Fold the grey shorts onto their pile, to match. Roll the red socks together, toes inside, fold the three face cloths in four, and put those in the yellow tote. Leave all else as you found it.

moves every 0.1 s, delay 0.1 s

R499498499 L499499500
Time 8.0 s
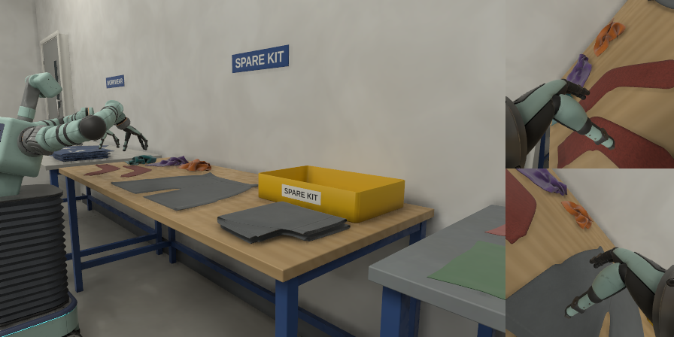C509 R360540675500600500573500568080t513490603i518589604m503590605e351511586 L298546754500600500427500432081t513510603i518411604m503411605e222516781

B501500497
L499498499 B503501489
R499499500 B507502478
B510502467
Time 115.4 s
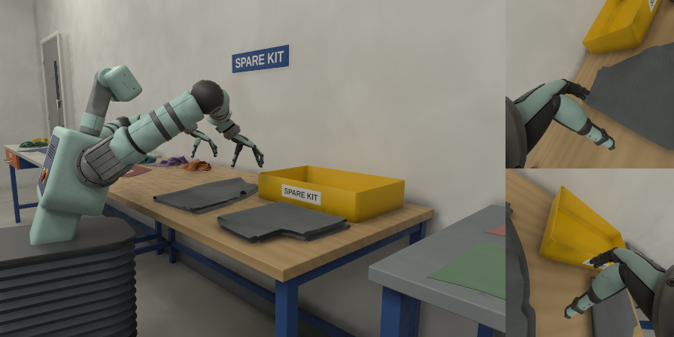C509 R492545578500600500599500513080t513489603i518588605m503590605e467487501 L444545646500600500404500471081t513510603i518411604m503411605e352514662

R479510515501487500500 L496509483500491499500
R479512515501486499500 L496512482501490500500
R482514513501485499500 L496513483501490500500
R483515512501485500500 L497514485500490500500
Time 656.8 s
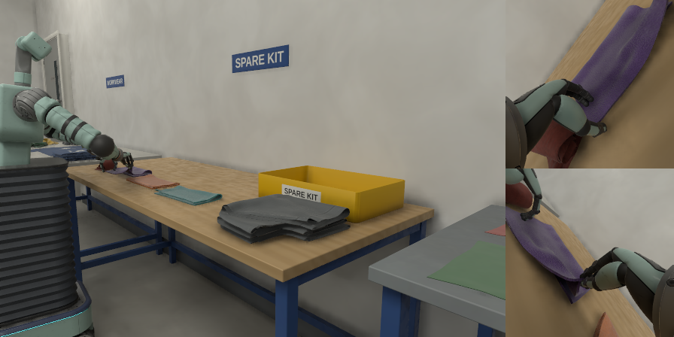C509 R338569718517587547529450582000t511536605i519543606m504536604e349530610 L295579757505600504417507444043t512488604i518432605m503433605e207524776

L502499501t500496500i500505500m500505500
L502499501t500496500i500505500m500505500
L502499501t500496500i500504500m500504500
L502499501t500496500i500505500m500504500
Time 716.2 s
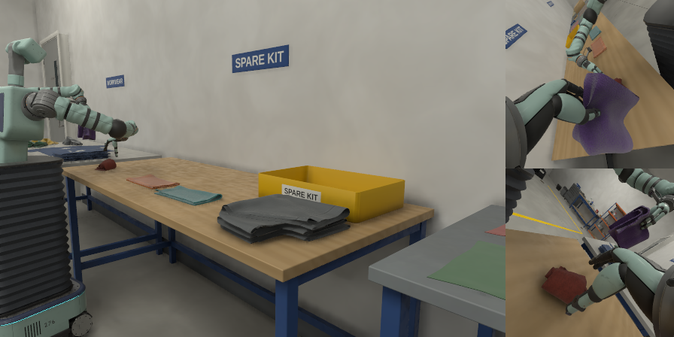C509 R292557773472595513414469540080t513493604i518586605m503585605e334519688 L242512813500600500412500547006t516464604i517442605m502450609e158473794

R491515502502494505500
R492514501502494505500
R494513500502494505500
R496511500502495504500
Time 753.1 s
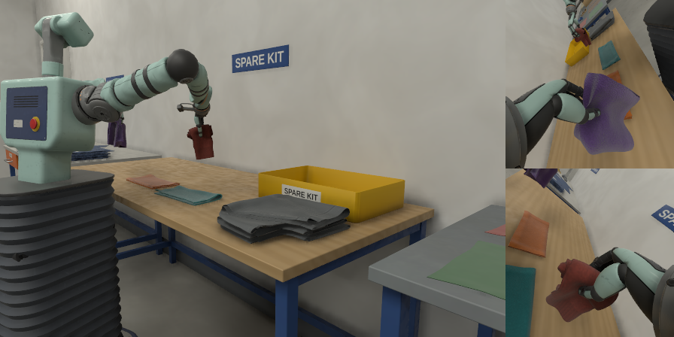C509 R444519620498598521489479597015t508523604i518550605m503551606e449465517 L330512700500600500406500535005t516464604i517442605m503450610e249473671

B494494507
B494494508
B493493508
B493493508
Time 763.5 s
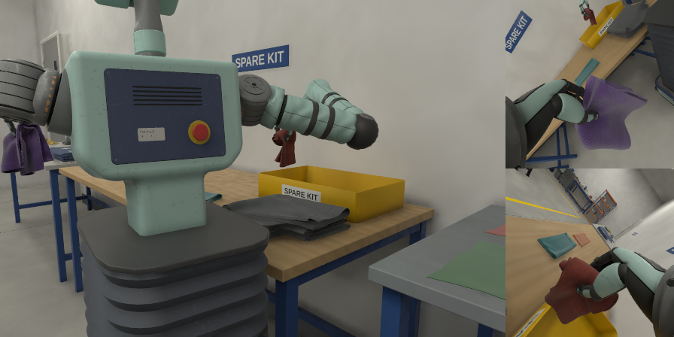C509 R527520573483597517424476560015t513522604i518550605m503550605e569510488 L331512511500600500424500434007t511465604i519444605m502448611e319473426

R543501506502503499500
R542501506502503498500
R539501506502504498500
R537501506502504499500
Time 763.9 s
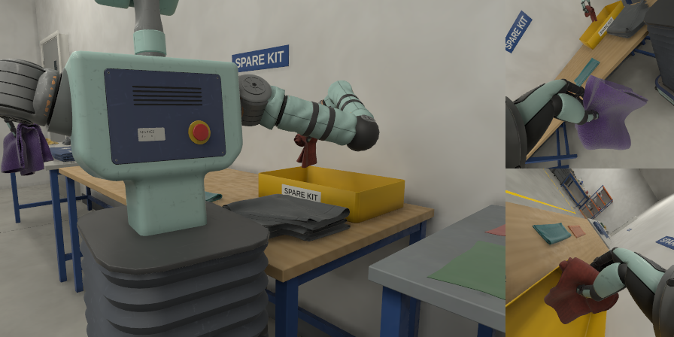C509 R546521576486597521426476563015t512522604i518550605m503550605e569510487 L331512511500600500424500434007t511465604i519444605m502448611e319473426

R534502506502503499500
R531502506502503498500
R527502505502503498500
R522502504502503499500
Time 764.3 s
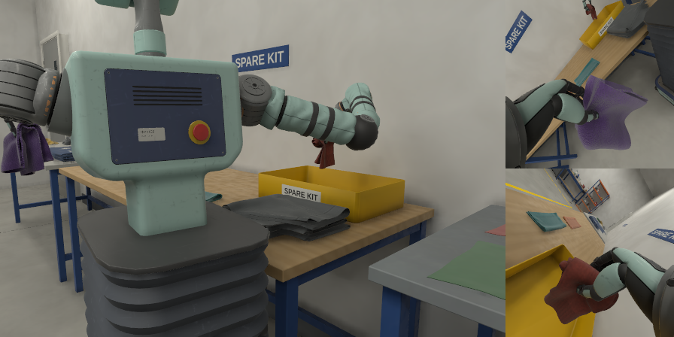C509 R562522579488596524429475566015t512522604i518550605m503550606e569510489 L331512511500600500425500434007t511465604i519444605m502448611e319473426

R517503503502503499500
R513503503502503499500
R509505502502502499500
R507508500502501500500
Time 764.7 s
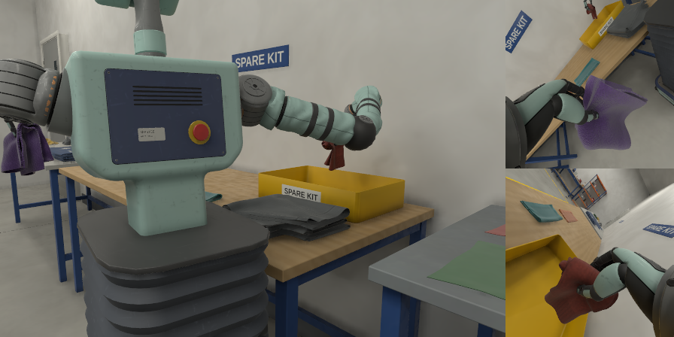C509 R570525581490596527431474568015t512522604i518550605m503550606e568511491 L331512511500600500425500434007t511465604i519444605m502448611e319473426

R506512500502500501500
R506515500502500501500
R506519500502500501500
R505521500502500501500
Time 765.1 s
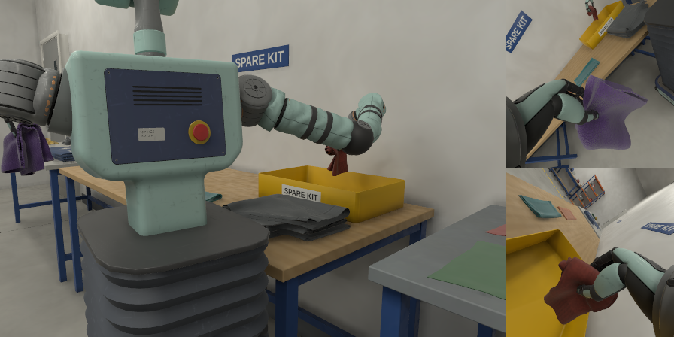C509 R573530582489595529432471568015t512522604i518550605m503550606e567515492 L331512511500600500425500434007t511465604i519444605m502448611e319473426

R504523500501500501500
R503525499501500502500
R503526499502500502500
R502525499502500501500
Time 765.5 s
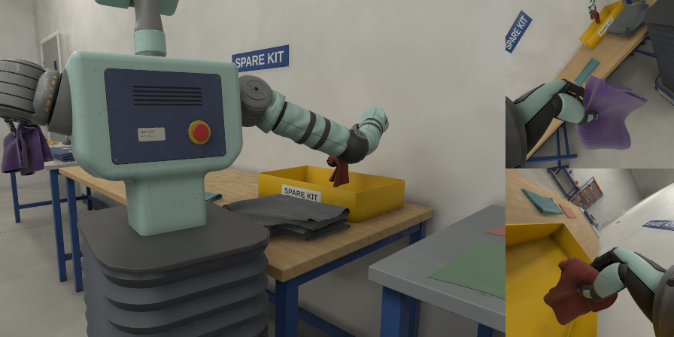C509 R575541582487594531433468567015t512522604i518550605m503550606e564521493 L331512511500600500425500434007t511465604i519444605m502448611e319473426

R501520499
R500513498501500500500
R500505498
hold
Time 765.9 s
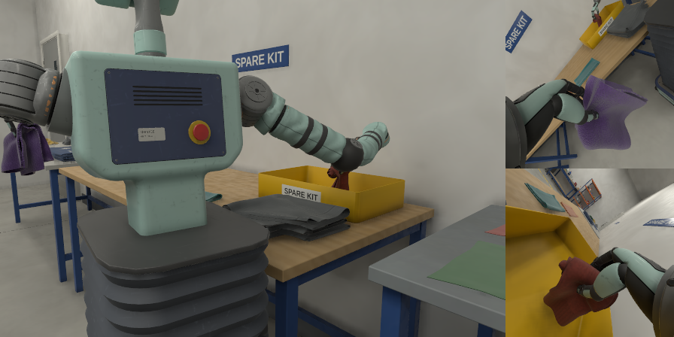C509 R576551582485593533433466566015t512523604i518550605m503550606e562526494 L331512511500600500425500434007t511465604i519444605m502448611e319473426

R500498499
hold
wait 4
R501499498
R504501496
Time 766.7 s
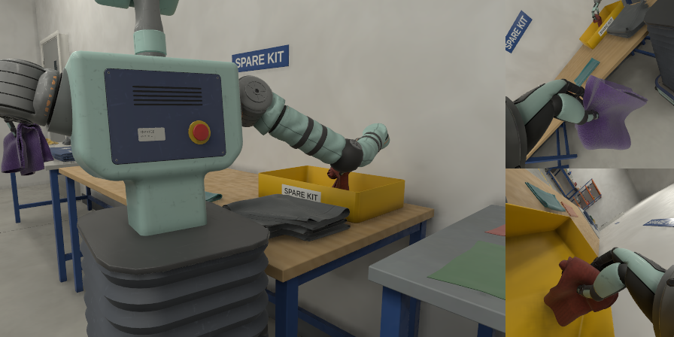C509 R576552582486593533433466566015t512523604i518550605m503550606e561526494 L331512511500600500425500434007t511465604i519444605m502448611e319473426

R506503495
R507504494
R508504493
R508504493
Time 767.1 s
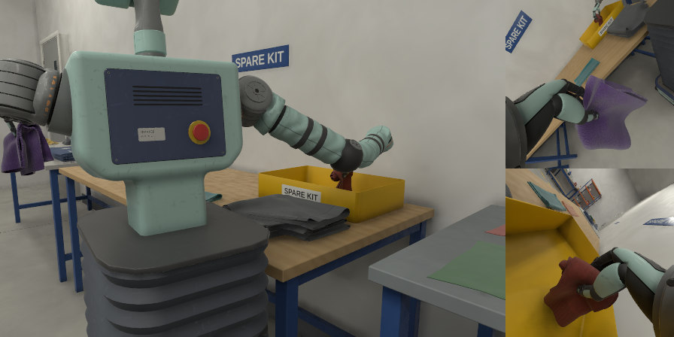C509 R578553581485593533433466566015t512523604i518550605m503550606e561526494 L331512511500600500424500434007t511465604i519444605m502448611e319473426

R508505494
R507505494
R507505494
R508505494499500499500
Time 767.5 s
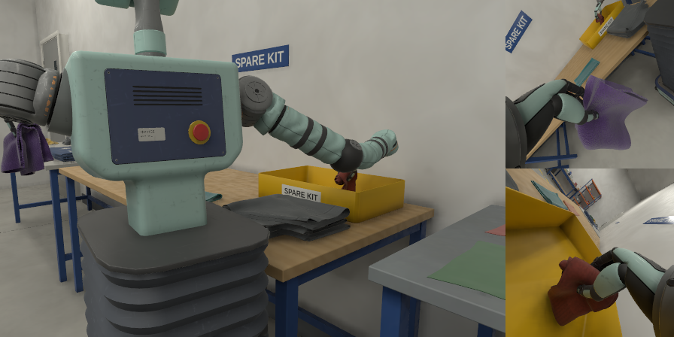C509 R582557578485593533433466566015t512523604i518550605m503550606e561526494 L331512511500600500425500434007t511465604i519444605m502448611e319473426

R508505494498500499500
R507505494498501498500
R507505494498501497500
R507505494497500497500
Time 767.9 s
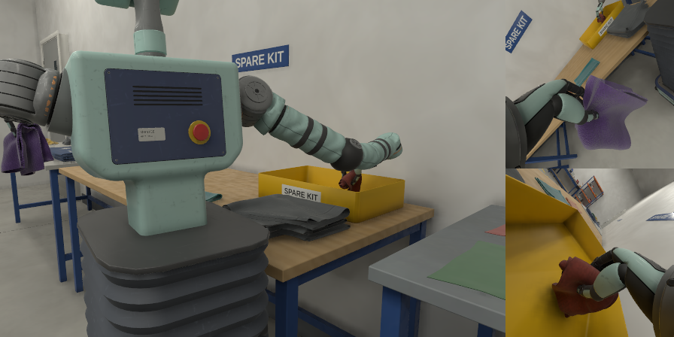C509 R586560576488594531433469567015t512523604i518550605m503550606e562526495 L331512511500600500425500434007t511465604i519444605m502448611e319473426

R506505494497500498500
R506506494498501498500
R507506494498501498500
R507505494498500497500
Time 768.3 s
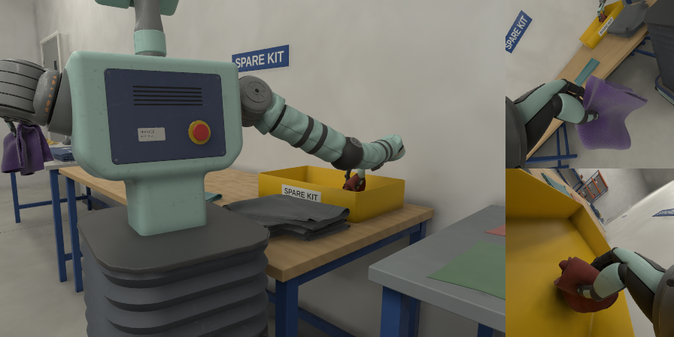C509 R589563574491596527432474569015t512523604i518550605m503550606e562525495 L331512511500600500425500434007t511465604i519444605m502448611e319473426

R507505494497500497500
R507505494496501496500
R507505494495501496500
R507504494495501495500
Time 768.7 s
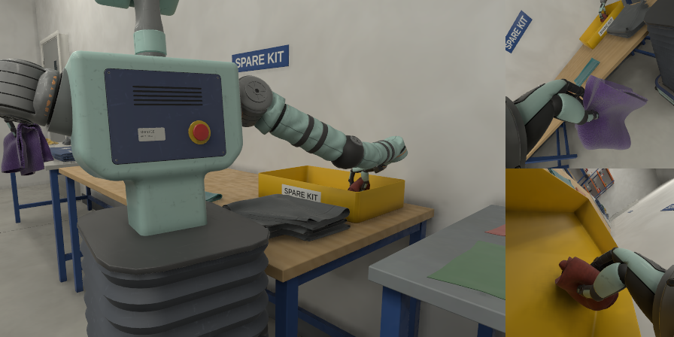C509 R592567572496597522431481570015t512522604i518550605m503550606e562524496 L331512511500600500425500434007t511465604i519444605m502448611e319473426

R507504495495501495500
R507504494495501495500
R506504494495501495500
R506504494495501495500
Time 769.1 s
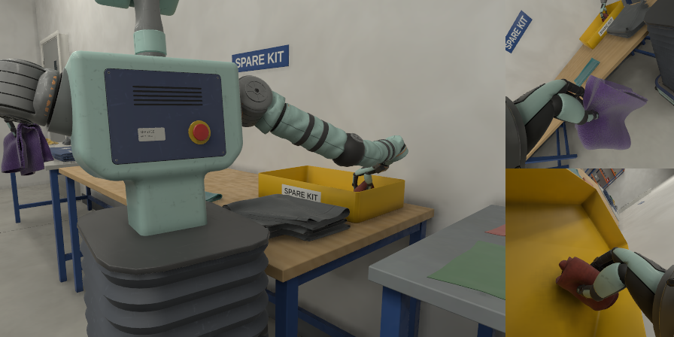C509 R595569569503599514431492572015t512522604i518550605m503550605e563522496 L331512511500600500425500434007t511465604i519444605m502448611e319473426

R506503495495501495500
R504502496
R502500497499500498500
R500499498499500499500
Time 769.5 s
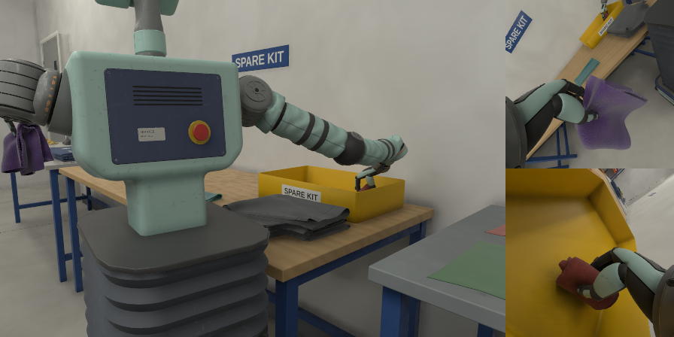C509 R598571568509599509432499573015t512522604i518550605m503550605e563521496 L331512511500600500425500434007t511465604i519444605m502448611e319473426

hold
hold
hold
hold
hold
hold
hold
R500498499
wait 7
R500499499499501499500
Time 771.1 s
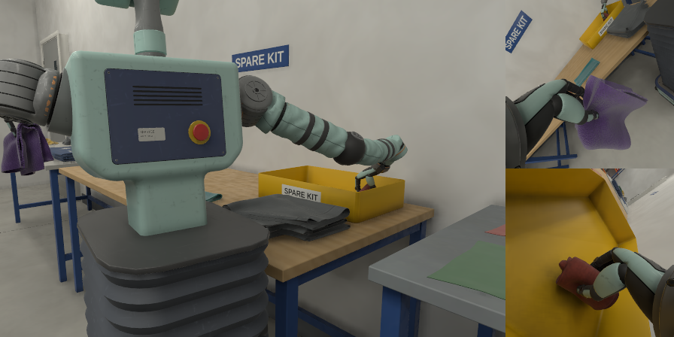C509 R598571567509599508432500573015t512522604i518550605m503550605e563521496 L331512511500600500425500434007t511465604i519444605m502448611e319473426

R501499499497501497500
R502500499494501495500
R502500499492501493500
R502501498492502493500
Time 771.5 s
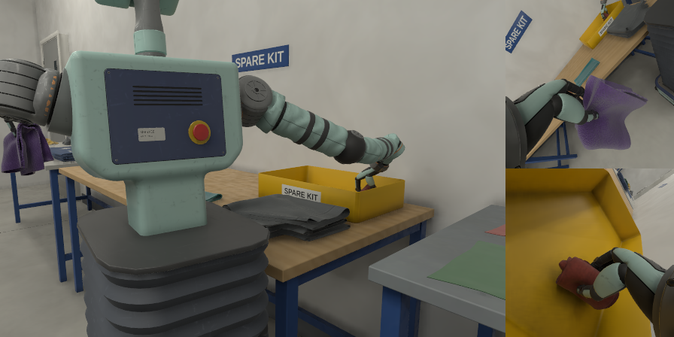C509 R599572567515599501433509574015t512522604i518550605m503550605e564521496 L331512511500600500425500434007t511465604i519444605m502448611e319473426

R502501497492502493500
R503500498491502493500
R503500498491502493500
R503501497492502493500
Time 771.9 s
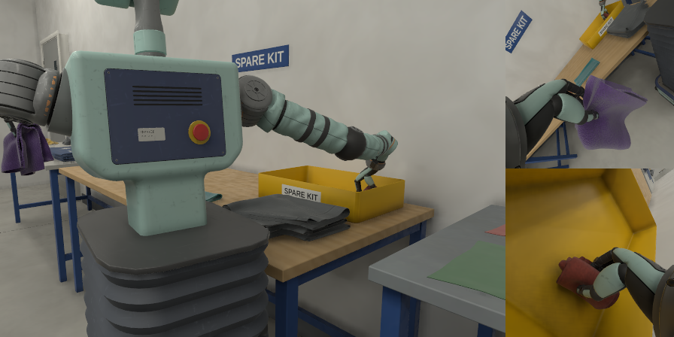C509 R600573567525596488437525573015t512522604i518550605m503549605e564518498 L331512511500600500425500434007t511465604i519444605m502448611e319473426

R503500497492501493500
R504500496492501493500
R504500496492502493500
R504500496491501493500
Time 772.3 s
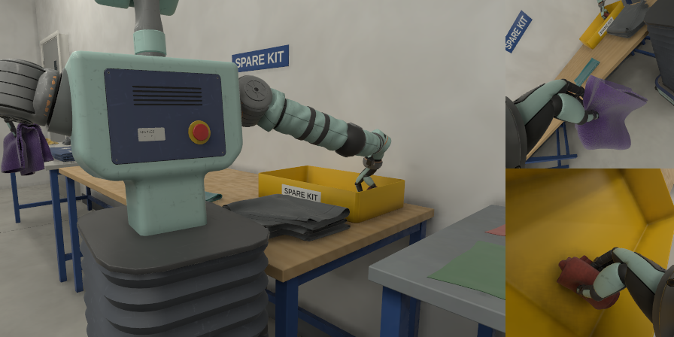C509 R602574565534591476442540571014t512522605i518549605m503549605e564516500 L331512511500600500425500434007t511465604i519444605m502448611e319473426

R505501496491501492500
R505500496492501492500
R505500495492501493500
R505500495492501493500
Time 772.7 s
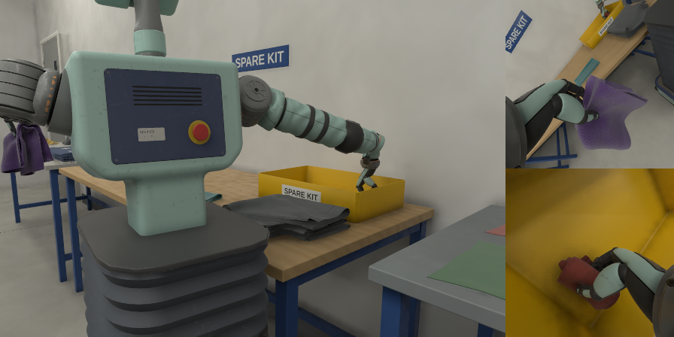C509 R604574563544583464449556565014t512522605i518549605m503549605e564514503 L331512511500600500425500434007t511465604i519444605m502448611e319473426

R504500495492501492500
R504500495492502492500
R504500496492501493500
R503500497494501495500
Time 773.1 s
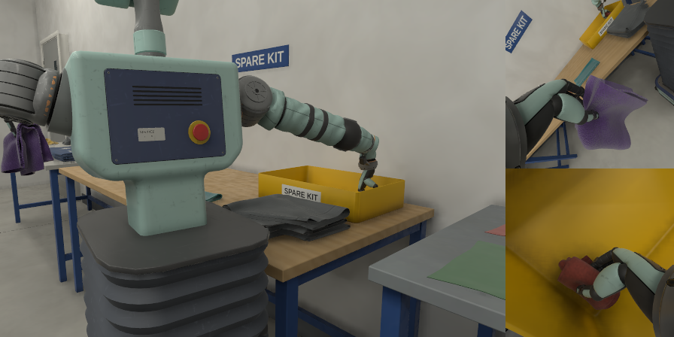C509 R606574561551573455456567560014t512522605i518549605m503548605e563513506 L331512511500600500425500434007t511465604i519444605m502448611e319473426

R502500497495501496500
hold
R501498498
hold
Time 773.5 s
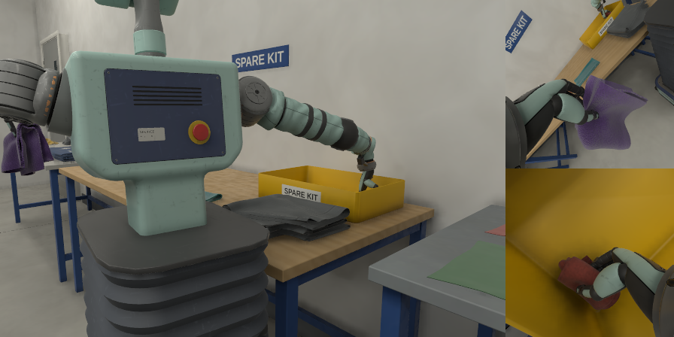C509 R608575561555567449461574555014t512522605i518549605m503548605e562513509 L331512511500600500425500434007t511465604i519444605m502448611e319473426

hold
R501499498
R502499497
R502499496
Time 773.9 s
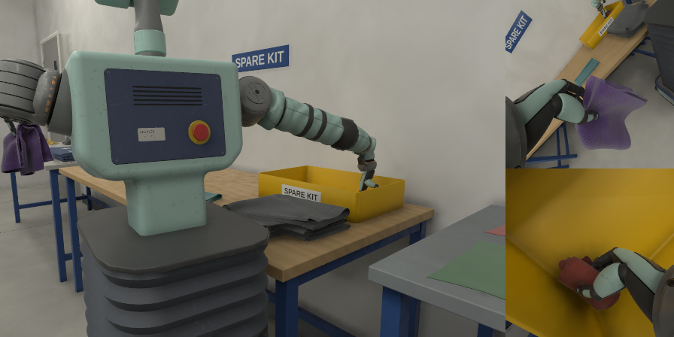C509 R608575560555567449461574555014t512522605i518549605m503548605e562513509 L331512511500600500425500434007t511465604i519444605m502448611e319473426

R502499495
hold
R501499498
hold
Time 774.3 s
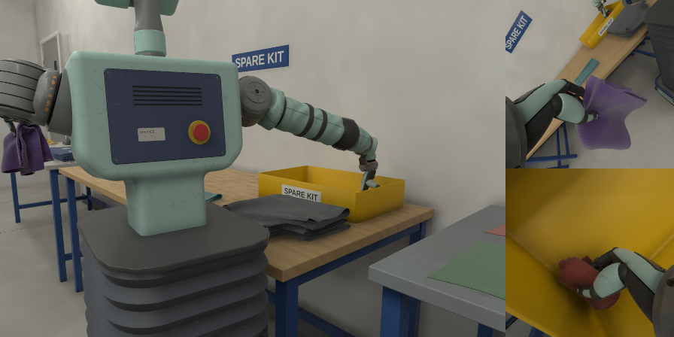C509 R609575559555567449461574555014t512522605i518549605m503548605e563512508 L331512511500600500425500434007t511465604i519444605m502448611e319473426

hold
R500497499
R499496499t501508498i499499499m500502500
R499496500t500496500i500511501m500513501
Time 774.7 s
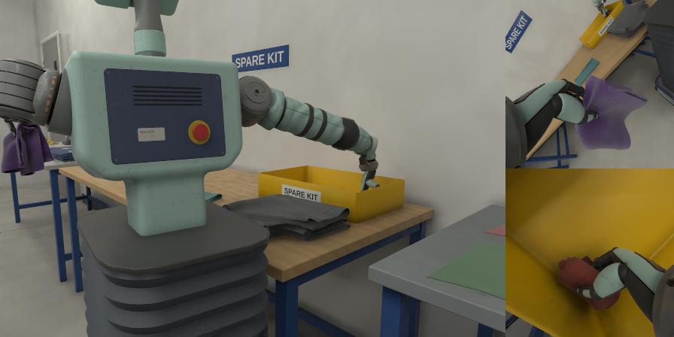C509 R609574559555567449461574555014t512522605i518549605m503548605e563512508 L331512511500600500425500434007t511465604i519444605m502448611e319473426

R499496500t500489500i500519501m500519501
R499496500t500488500i500518500m500518500
R499496500t500489499i500513499m500514499
R499497500t500495499i500507499m500511499
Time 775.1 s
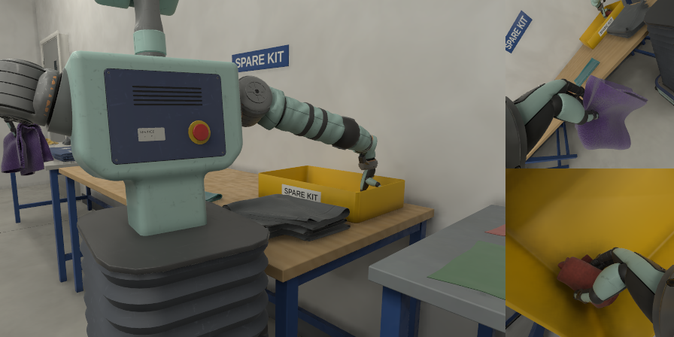C509 R608573560555567449461574555041t512512605i518566605m503565605e563512508 L331512511500600500424500434007t511465604i519444605m502448611e319473426

R499497501t500499500i500505500m501509500
R499497501
R498498501
R498497501i500501500
